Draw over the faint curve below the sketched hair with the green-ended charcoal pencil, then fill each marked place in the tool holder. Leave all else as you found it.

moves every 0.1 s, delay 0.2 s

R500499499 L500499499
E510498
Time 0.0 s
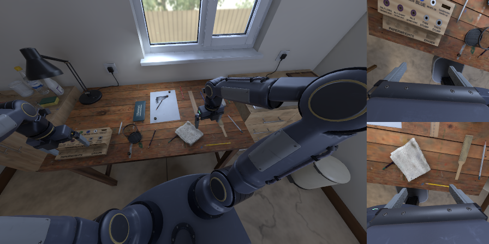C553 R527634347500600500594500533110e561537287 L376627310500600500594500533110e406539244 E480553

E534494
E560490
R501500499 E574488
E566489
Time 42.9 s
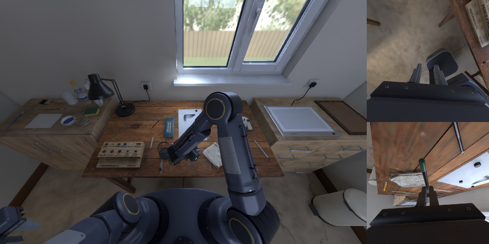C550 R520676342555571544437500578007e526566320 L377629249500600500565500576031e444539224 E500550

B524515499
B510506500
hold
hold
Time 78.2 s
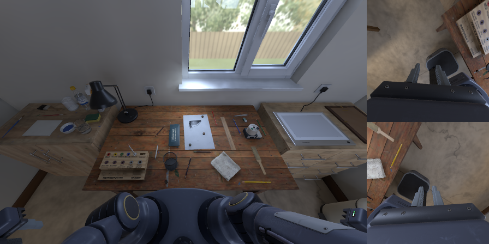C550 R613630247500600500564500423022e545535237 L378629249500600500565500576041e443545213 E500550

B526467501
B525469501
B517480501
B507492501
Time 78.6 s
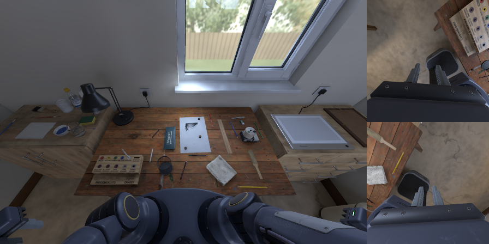C550 R613630247500600500564500423022e545535237 L379629249500600500565500576041e443545213 E500550

hold
B500500500
B502498500
B503496500
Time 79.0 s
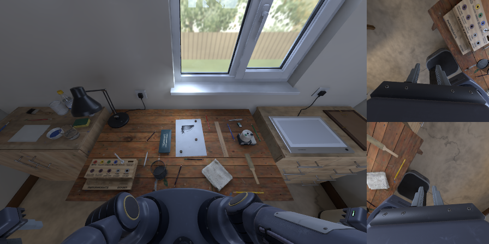C550 R613630247500600500564500423022e544535237 L378630248500600500565500576041e443544213 E500550

B503496500
B503495500
B504495500
B505494500
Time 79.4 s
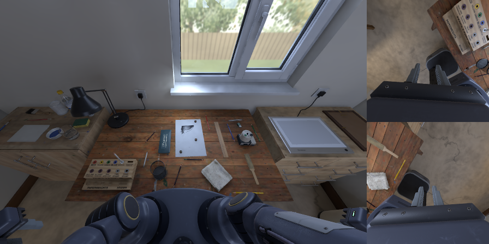C550 R613630247500600500564500423022e545535237 L378629249500600500565500576041e443545213 E500550

B505494500
B505493500
B506493500
B506493500
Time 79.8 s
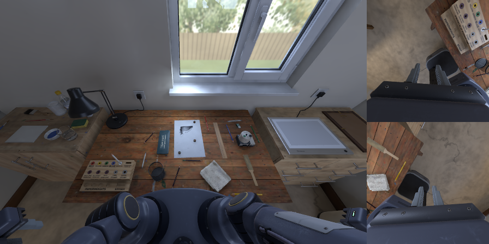C550 R613630247500600500564500423022e545535237 L378629249500600500565500576041e443545213 E500550

B506492500
B507492501
B507491501
B507491500
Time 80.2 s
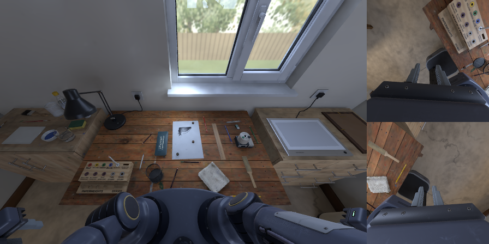C550 R613630247500600500564500423022e545535237 L378629249500600500565500576041e443545214 E500550

B507492500
B507492500
B506492500
B506492500
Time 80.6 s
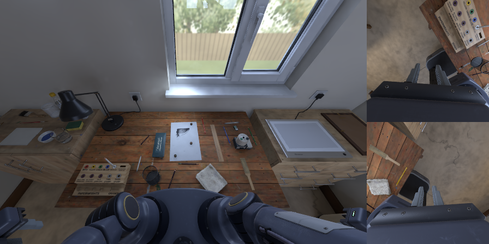C550 R613630247500600500564500423022e545535237 L378629249500600500565500576041e443545213 E500550

B506492501
B506493500
B505494500
B505494500
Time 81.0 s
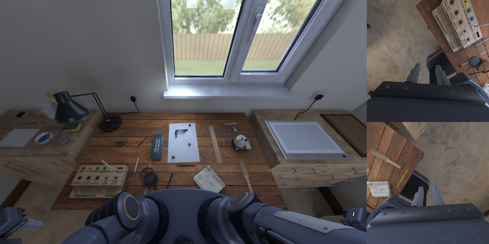C550 R613630247500600500564500423022e545535237 L378629249500600500565500576041e443545213 E500550

B504494500
B504495500
B503496500
B503497500
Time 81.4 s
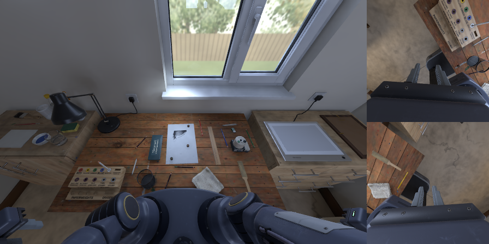C550 R613630247500600500564500423022e545535237 L378630249500600500565500576041e443545214 E500550

B502498500
B501498501
hold
hold
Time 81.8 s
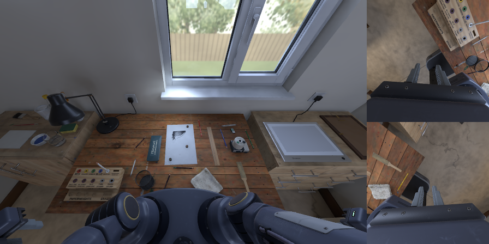C550 R613630247500600500564500423022e545535237 L378629249500600500565500576041e443545213 E500550

B501500499
hold
B501499500
hold
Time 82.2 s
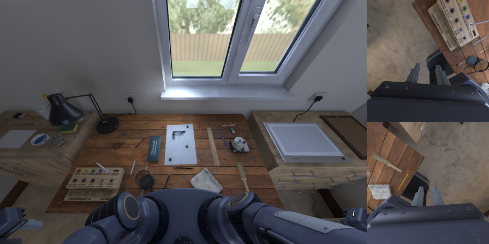C550 R613630247500600500564500423022e545535237 L378629249500600500565500576041e443545214 E500550

B501499500
B501498500
B502498500
B502498500
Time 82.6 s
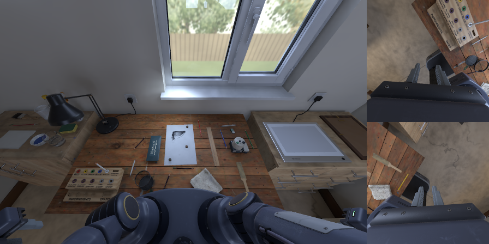C550 R613630247500600500564500423022e545535237 L378629249500600500565500576041e443545213 E500550

B502498500
B502497500
B502497500
B503497500
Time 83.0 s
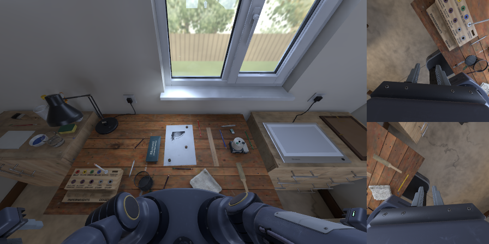C550 R613630247500600500564500423022e545535237 L378629249500600500565500576041e443545213 E500550

B503497500
B503496500
B503496501
B503496501
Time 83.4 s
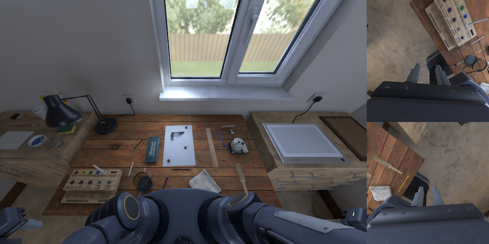C550 R613630247500600500564500423022e545535237 L378629249500600500565500576041e443545214 E500550

B503496500
B503496500
B503496500
B503496500
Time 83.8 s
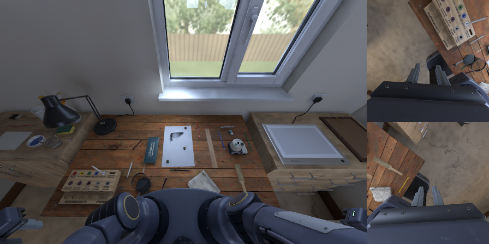C550 R613630247500600500564500423022e545535237 L378629249500600500565500576041e443545214 E500550

B499501500
hold
hold
hold
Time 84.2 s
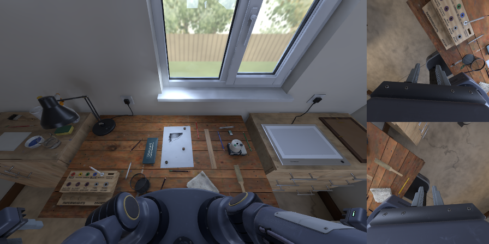C550 R613630247500600500564500423022e544535236 L378629248500600500565500576041e442545213 E500550

hold
hold
hold
hold
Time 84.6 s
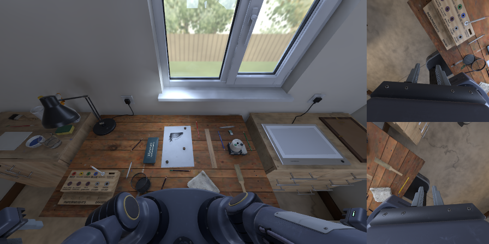C550 R613630247500600500564500423022e545535237 L378629249500600500565500576041e443545213 E500550

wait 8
B499502500
B497504500
B496504500
B497503500
R502501507500499501508 L500500501 B501499500
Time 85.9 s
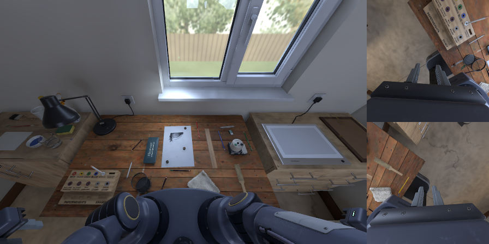C550 R613630247500600500564500423022e544535237 L378629248500600500565500576041e443545213 E500550

R507505529498495502500 L498500504
R513509550496491503514 L498500507
R513511558496489503500
R510510556497489503500
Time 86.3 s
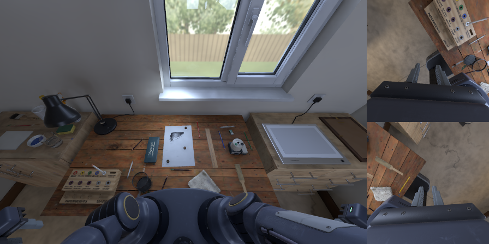C549 R615630252499600499566500425027e548535238 L378630249500600500565500576041e442544214 E500550

R506510558497489503500
R501511558497490503500
R497512556497490502500
R494512557498490502503
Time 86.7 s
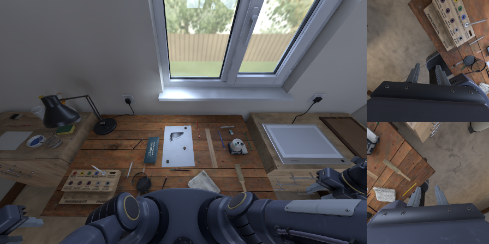C550 R619635277494600493577500437036e565535247 L377630250500600500565500576041e441544214 E500550

R491512556498491502500
R487513556497491502500
R482514554497491501500
R479514552498492501500
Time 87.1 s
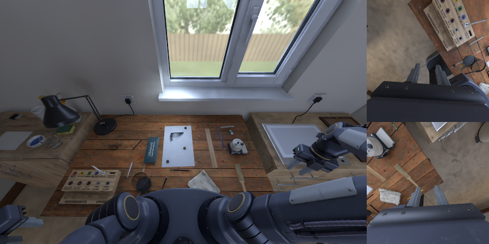C550 R617640301492599487586500448036e578539260 L377630250500600500565500576041e441544214 E500550

R476514552498492501500
R476515550498492501500
R473515549498492501500
R470515547497492501500
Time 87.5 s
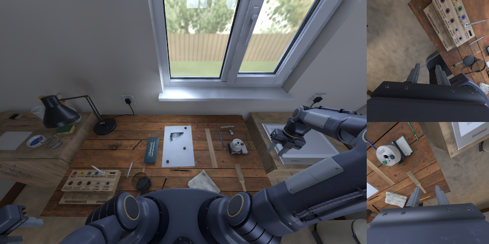C550 R608647324492598482592500460039e586545276 L377630250500600500565500576041e441544214 E500550

R466516544497492501500
R463516541498493501500
R460516540498493501500
R460516539498493501500
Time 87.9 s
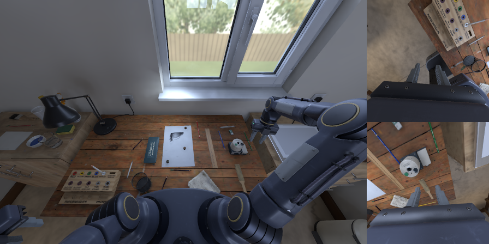C550 R595653344493597476596500471039e587554294 L377630250500600500565500576041e441544214 E500550

R460517539498493501500
R459517537498493500500
R456516532498493500500
R453516528498493500500e477527530
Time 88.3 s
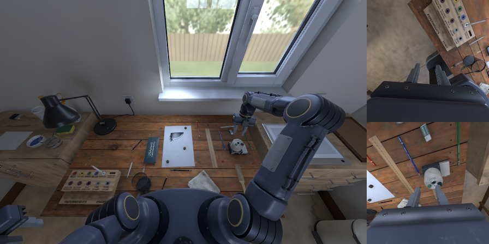C550 R578661362494596472598500481039e581565311 L377630250500600500565500576041e442544214 E500550

R451516524499494500500
R450516522499494501500
R448516522499494501500
R448516522499494500500
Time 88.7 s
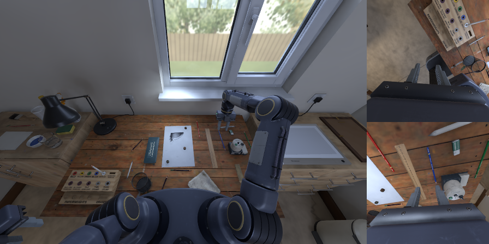C550 R561667374497595468600500491039e571576325 L378630250500600500565500576041e442544214 E500550

R451516520499494500500
R455517518498494500500
R468518513499496500500
R480518508500498500500
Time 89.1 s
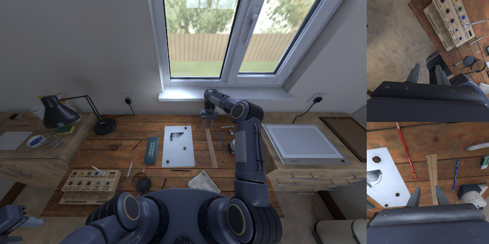C550 R536676385500594465600500501039e555591335 L378630250500600500565500576041e442544214 E500550

R492511504
R496506502500499500500
R498502501
R499501500
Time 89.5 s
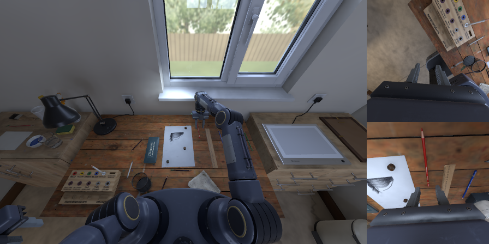C550 R526683389502593464600500505039e545603339 L378630249500600500565500576041e442544214 E500550

hold
hold
hold
R502513500500500501490
R503525501500500501483
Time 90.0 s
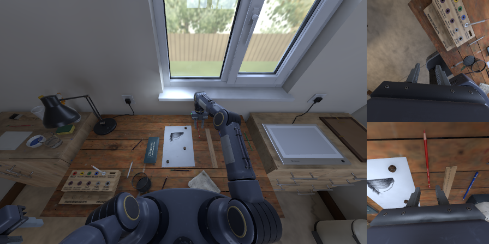C550 R525683390502593464600500506039e544605339 L378630250500600500565500576041e442544214 E500550

R503528501500500500500
R502522502501500500481
R501515501
R501509500
